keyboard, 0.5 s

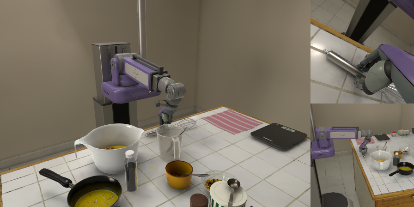R 39 518 1021, 1 98 -22, -37 21 91, 20, tips 15 31 122, 24 66 123, 6 65 123, -9 31 79, -18 32 70. Camera 537, 0 35 94, 100 1 0

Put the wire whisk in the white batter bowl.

> x19 thumb 1 8 -3 index -1 -5 -1 middle 0 -4 -1 ring 0 0 -2 little 0 0 -1
